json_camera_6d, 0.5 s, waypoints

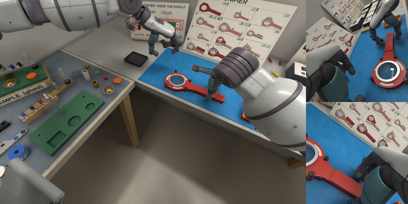R 256 -46 621, 1 60 80, 48 -70 52, 56, tips 21 19 153, 30 96 155, 5 96 154. L 55 -225 652, 12 56 82, -99 13 6, 35, tips 23 -20 140, 23 -97 142, 8 -54 93. Base. Camera 500, 0 -60 -80
{"right": {"position": [0.256, -0.046, 0.621], "rotation": [-0.877, -0.380, 0.294, 0.481, -0.703, 0.524], "gripper": 0.056, "thumb": [0.021, 0.019, 0.153], "index": [0.030, 0.096, 0.155], "middle": [0.005, 0.096, 0.154]}, "left": {"position": [0.055, -0.225, 0.652], "rotation": [0.071, 0.816, -0.573, -0.991, 0.125, 0.056], "gripper": 0.035, "thumb": [0.023, -0.020, 0.140], "index": [0.023, -0.097, 0.142], "middle": [0.008, -0.054, 0.093]}, "base": [0.000, 0.000, 0.000]}

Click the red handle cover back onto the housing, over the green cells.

{"right": {"position": [0.285, -0.053, 0.561], "rotation": [-0.916, -0.319, 0.242, 0.400, -0.735, 0.548], "gripper": 0.057, "thumb": [0.021, 0.020, 0.153], "index": [0.030, 0.096, 0.155], "middle": [0.006, 0.097, 0.154]}, "left": {"position": [0.055, -0.225, 0.652], "rotation": [0.071, 0.816, -0.573, -0.991, 0.126, 0.056], "gripper": 0.035, "thumb": [0.023, -0.020, 0.140], "index": [0.022, -0.096, 0.141], "middle": [0.009, -0.054, 0.092]}, "base": [0.000, 0.000, 0.000]}
